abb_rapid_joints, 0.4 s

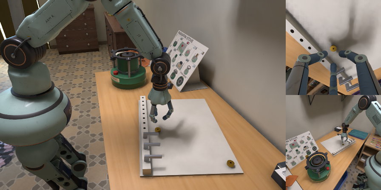R joints 21 43 99 4 34 57, 482 -184 93, 0 1 -100, 16 -99 -1, 35, tips 0 -26 147, 22 12 147, -22 13 146. Torso joints 315. Base. Camera 239 -846 644, 21 82 -53, 97 -26 -1
MoveAbsJ [20.7,42.9,98.7,3.8,34.3,56.8], vmax, fine, tool0;
g_MoveTo 35.4;
Set_thumb [0.0,-25.8,146.6];
Set_index [22.1,12.3,146.7];
Set_middle [-22.4,13.2,146.4];
Set_torso [314.7];
Set_base [0.0,0.0,0.0];

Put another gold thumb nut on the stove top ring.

MoveAbsJ [20.6,44.3,98.9,3.2,32.3,57.0], vmax, fine, tool0;
g_MoveTo 35.6;
Set_thumb [0.0,-26.0,146.7];
Set_index [22.3,12.5,146.8];
Set_middle [-22.4,13.5,146.6];
Set_base [0.0,-0.1,0.0];
